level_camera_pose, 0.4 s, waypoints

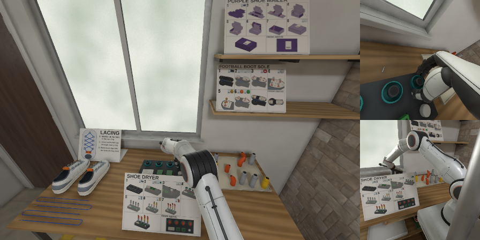R 15 772 754, -1 100 1, 75 0 67, 52, tips 21 26 177, 34 98 178, 9 100 178, -14 61 79, -31 60 72. Base. Camera 853, 0 46 89, 100 0 0
R504693439499600501575500567052t500500500i500500500m500500500r500500500l500500500 B500500500

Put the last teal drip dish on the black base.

R508688437500600501573500568070t500494500i500512500m500510500r500497508l501496507
